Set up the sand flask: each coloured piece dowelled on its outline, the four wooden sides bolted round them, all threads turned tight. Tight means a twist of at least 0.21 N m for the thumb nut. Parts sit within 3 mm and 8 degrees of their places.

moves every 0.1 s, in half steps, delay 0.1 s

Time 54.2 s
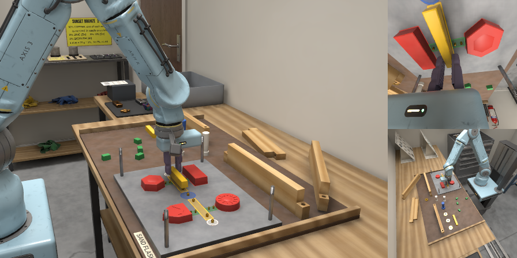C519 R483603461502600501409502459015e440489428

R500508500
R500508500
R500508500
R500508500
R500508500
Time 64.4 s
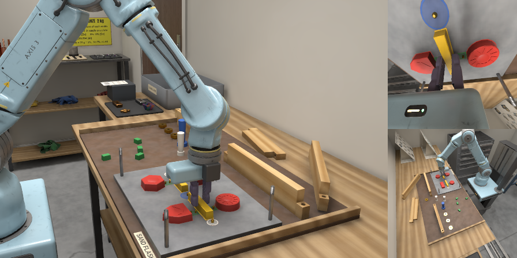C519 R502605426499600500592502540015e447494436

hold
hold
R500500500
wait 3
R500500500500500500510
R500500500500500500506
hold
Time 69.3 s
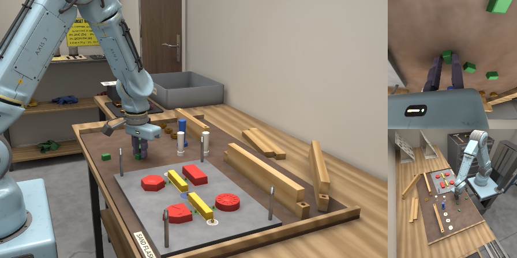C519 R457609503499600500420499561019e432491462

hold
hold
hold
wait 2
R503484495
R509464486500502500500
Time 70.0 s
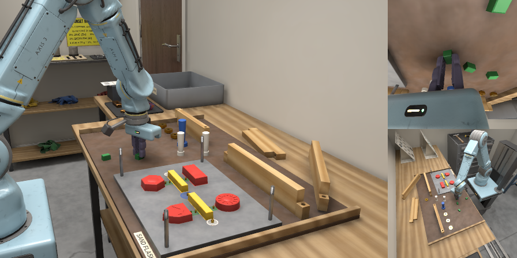C519 R457609503499600500420499561014e432491462

R517448467500510500500
R527446451500518500500
R535456432500524500500
R541472421498526500500
R545486415498528500500
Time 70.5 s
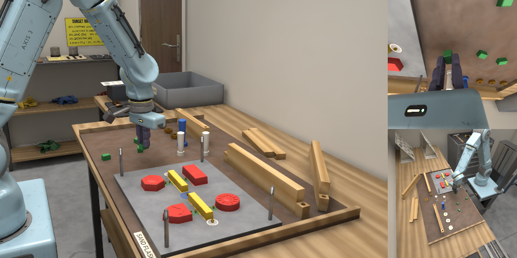C519 R463597492500600501429499570014e426485451

R547494412500530500500
R547500412500530500500
R547502414500528500500
R541508421498522500500
R538514428498520500500
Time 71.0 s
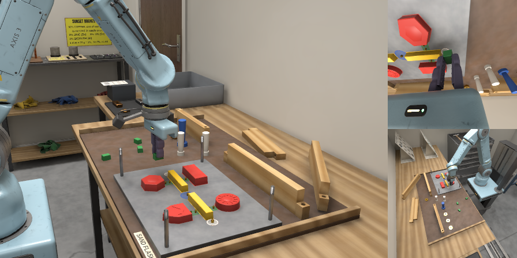C519 R475595468500600500450500587014e427483441

R524522456500512500500
R512526480500506500500
R506520493
hold
R498502500
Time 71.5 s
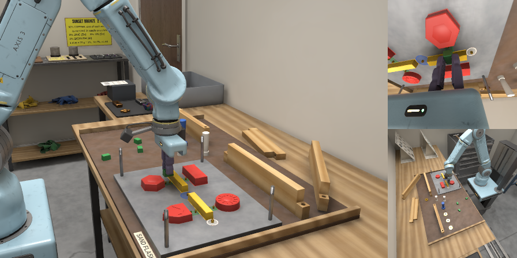C519 R481600457500600500459500591014e433485438

hold
hold
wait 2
R500500500500498500500
R500502500
R500506500
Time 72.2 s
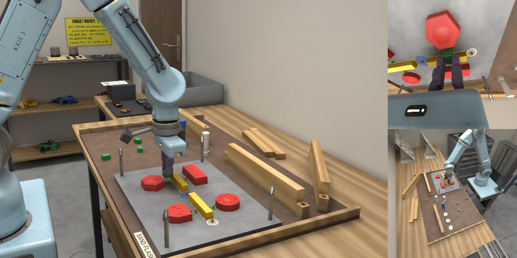C519 R481600457500600500459500591014e433485438

R498510500
R498510500
R500510500
R502508500
R500508500
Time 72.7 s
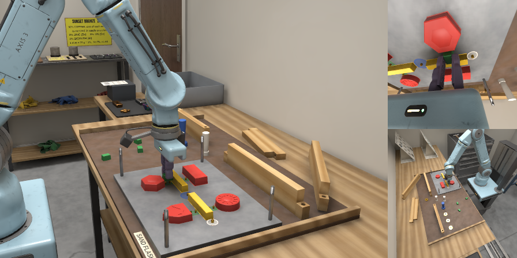C519 R481603457500600500458500591014e435486439

R500510500
R500510500
R500510500
R500508500
hold
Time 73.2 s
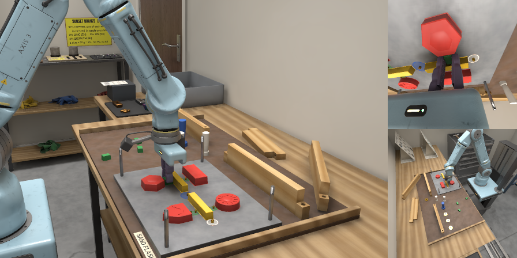C519 R481605457500600500458500591014e436487439

hold
R500500500
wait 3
R500500500500500500510
R500500500500500500506
hold
hold
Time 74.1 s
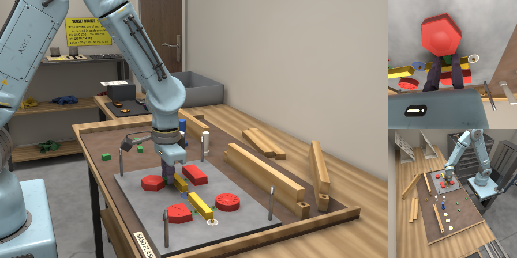C519 R481605457500600500458500591023e436488439

R500492500
R500472502
R490456510
R469450528500498500500
R449456548500494500500
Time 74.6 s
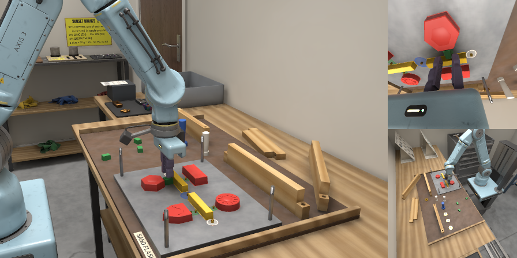C519 R480600458500600500459500591020e432485439

R434474562500492500500
R426492568500492500503
R426498570500490502500
R426498570500490500500
R424500570500490500500
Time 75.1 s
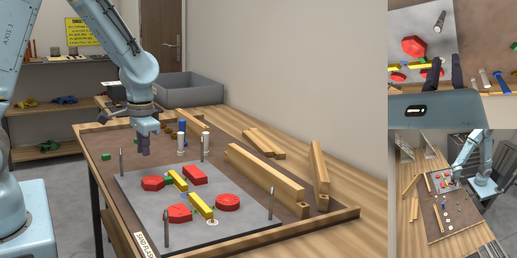C519 R463594475500600499452500588023e419480443

R423502572502490502500
R426502570502490502500
R428504569500490500500
R433512564500492500500
R444520553
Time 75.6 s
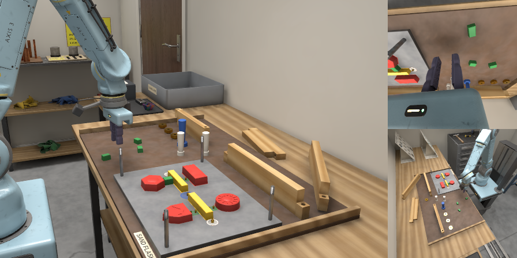C519 R442594494500600500444500583023e413480451

R467530532500498500500
R483530515500498500500
R495518505
hold
hold
